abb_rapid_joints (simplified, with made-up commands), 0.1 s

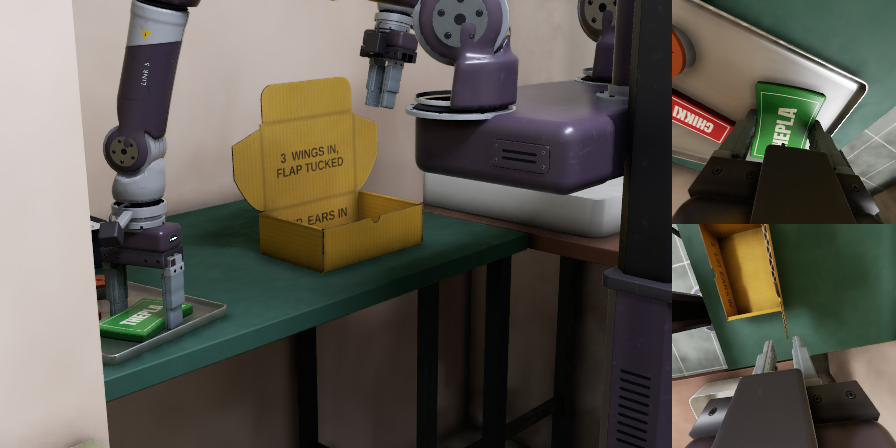R joints 5 42 0 92 19 48 -106, 519 -172 227, 1 24 -97, 100 -3 0, 26. L joints 36 64 3 98 -2 15 -101, 389 429 16, 0 1 -100, -92 -39 0, 74. Torso joints 773. Base. Camera -617 1068 443, 69 -68 -26, -71 -71 -1
T_ROB_R: MoveAbsJ [4.6,42.4,-0.4,92.2,18.8,48.0,-106.0], v10, fine, tool0;
T_ROB_R: g_MoveTo 25.8;
T_ROB_L: MoveAbsJ [35.9,64.4,3.3,97.6,-2.1,14.5,-101.0], v10, fine, tool0;
T_ROB_L: g_MoveTo 73.6;
Set_torso [773.3];
Set_base [0.0,0.0,0.0];

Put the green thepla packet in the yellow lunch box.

T_ROB_R: MoveAbsJ [4.5,42.5,-0.4,92.1,18.8,48.0,-105.9], v10, fine, tool0;
T_ROB_L: MoveAbsJ [36.1,64.7,3.3,97.4,-1.4,14.6,-101.8], v20, fine, tool0;
T_ROB_L: g_MoveTo 70.6;
Set_base [-0.1,0.0,0.0];
